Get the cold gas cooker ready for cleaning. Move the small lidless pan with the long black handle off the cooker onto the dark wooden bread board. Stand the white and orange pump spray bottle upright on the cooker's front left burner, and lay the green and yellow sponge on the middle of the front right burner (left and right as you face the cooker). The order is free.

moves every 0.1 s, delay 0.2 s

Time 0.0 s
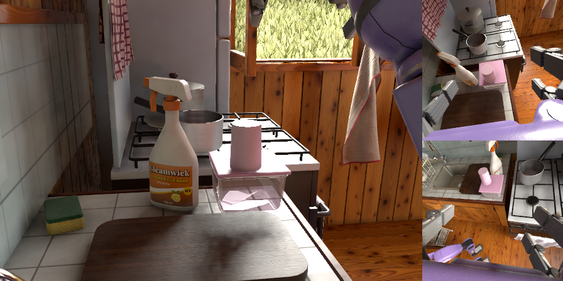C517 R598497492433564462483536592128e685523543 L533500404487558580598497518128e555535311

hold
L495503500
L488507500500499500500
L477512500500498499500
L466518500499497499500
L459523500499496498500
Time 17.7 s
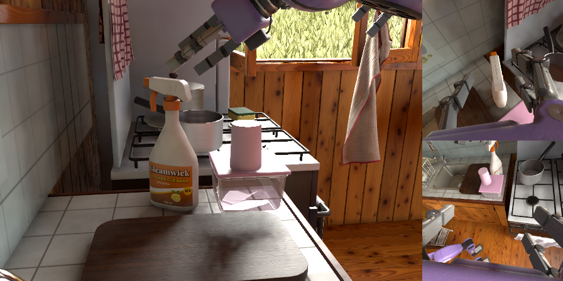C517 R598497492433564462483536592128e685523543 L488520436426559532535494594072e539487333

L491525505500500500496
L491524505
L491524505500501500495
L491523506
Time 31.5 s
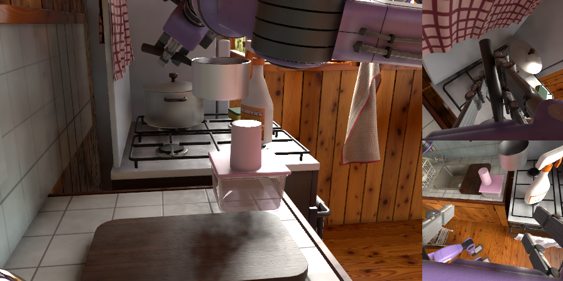C517 R598497492433564462483536592128e685523543 L475518484452557567538445574020e527498361

L500491446499493498500e516489455
L495493445499493498500e518489458
L489495445499493499500e520488461
L485497446499492499500e521488464
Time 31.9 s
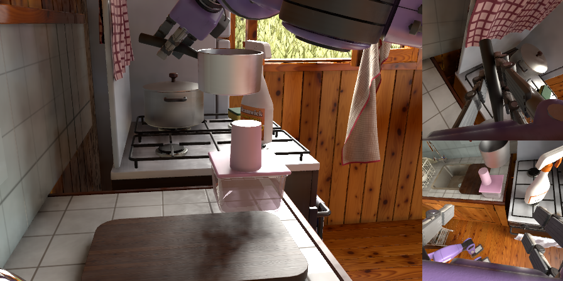C517 R598497492433564462483536592128e685523543 L476513461445557561530445578020e534493341

L482499447499492499500
L480501448499493499500
L479505449499493499500
L479510450499492499500
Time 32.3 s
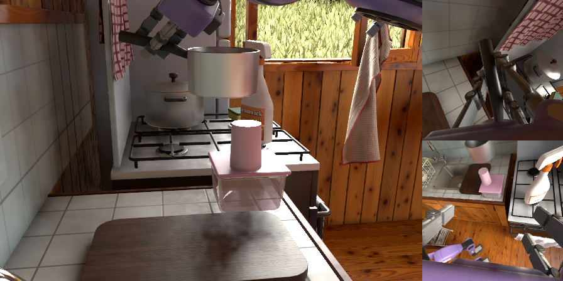C517 R598497492433564462483536592128e685523543 L470512437439558554521446581020e543488326

L482517452499492499500
L485524454499493499500
L489532457499493499500
L493537461500493499500
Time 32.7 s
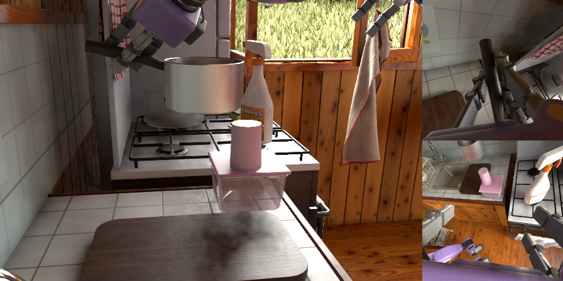C517 R598497492433564462483536592128e685523543 L461518416434559546511446584020e552484317

L497542466500494499500
L499545470499495499500
L502547474499495498500
L504549477499495498500
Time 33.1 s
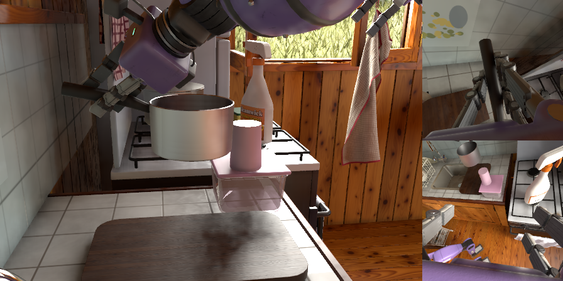C517 R598497492433564462483536592128e685523543 L458535399429559540503447584020e557481313

L503549482500496499500
L503547488500497499500
L503538494
L502528498
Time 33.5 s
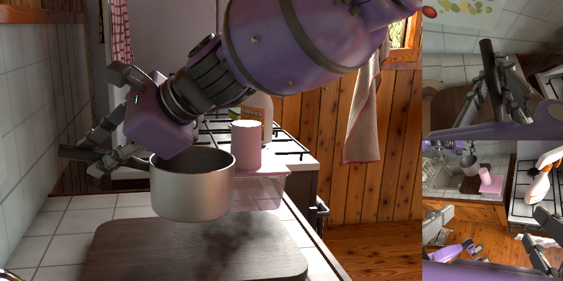C517 R598497492433564462483536592128e685523543 L459557390427559535498447585020e556484314

L501519499
L501513499
L501507500
hold
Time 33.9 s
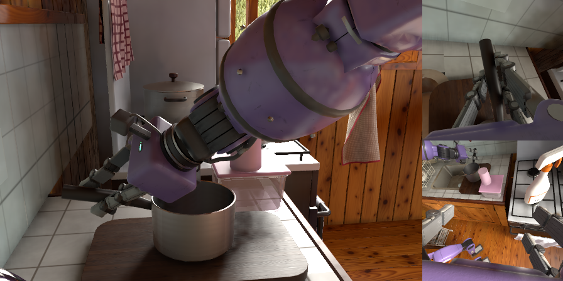C517 R598497492433564462483536592128e685523543 L459568389427559534497447585020e553487315

hold
L500502500500500501535
hold
hold
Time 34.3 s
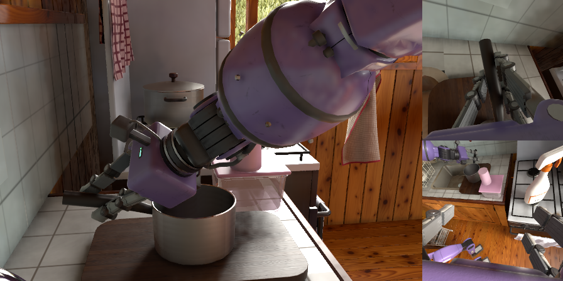C517 R598497492433564462483536592128e685523543 L459569389427560534496447585020e553487315

hold
hold
hold
L501498499
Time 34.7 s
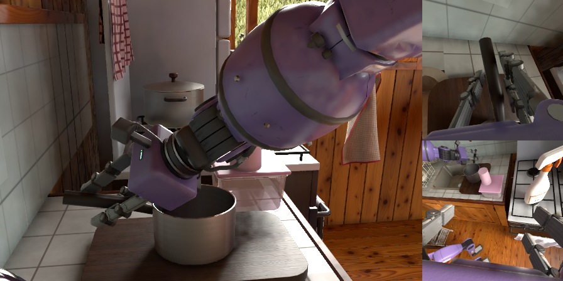C517 R598498492433564462483536592128e685523543 L459570389427559534497447585054e552487316

L501493496
L501485491
L503475486e517489488
L505467483500500500510e522484487
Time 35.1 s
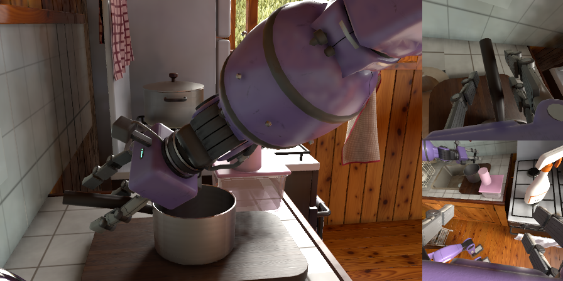C517 R598498492433564462483536592128e685523543 L460567388427559534497447585056e555485314

L504458488499501500500e522481490
L504455495496501501526
L503452508494501502500
L502454516493501503539
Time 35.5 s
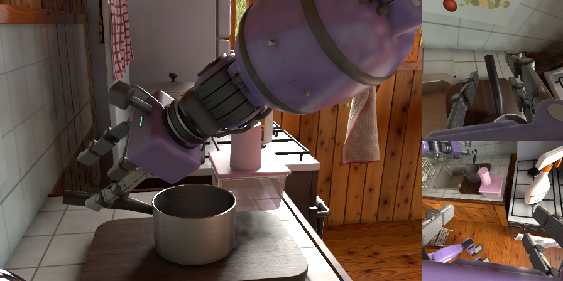C517 R598497492433564462483536592128e685523543 L461551382427559533498449586055e564478310

L501458518493501503500
L500464516494500503522
L500474512496500502500
L500483508498501501500
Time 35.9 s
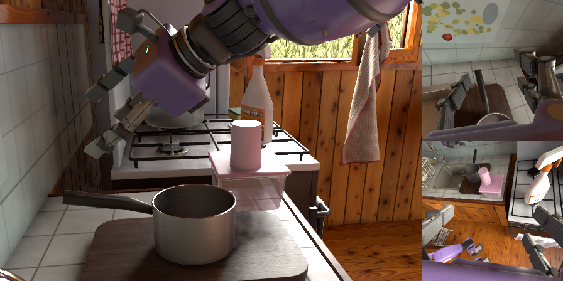C517 R598497492433564462483536592128e685523543 L463532388425560528500458591098e564476310

L500492503
L500498501
hold
hold
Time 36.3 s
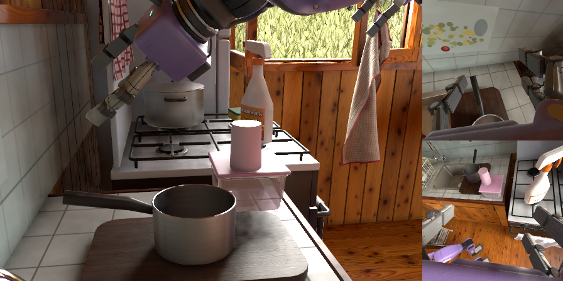C517 R598497492433564462483536592128e685523543 L463526391424559527502460592100e564476311

hold
hold
hold
hold
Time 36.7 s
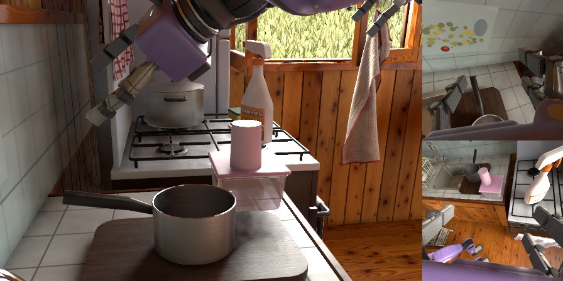C517 R598497492433564462483536592128e685523543 L463526391424559527502460592100e564476311

hold
hold
hold
hold
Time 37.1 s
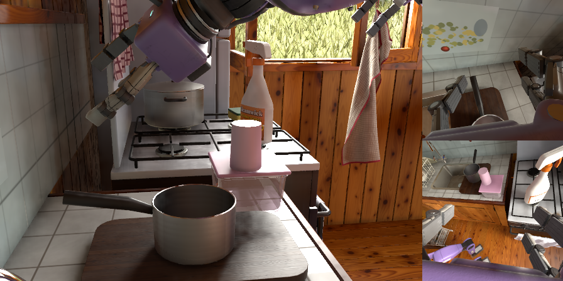C517 R598497492433564462483536592128e685523543 L463526391424559527502460592100e564476311

done
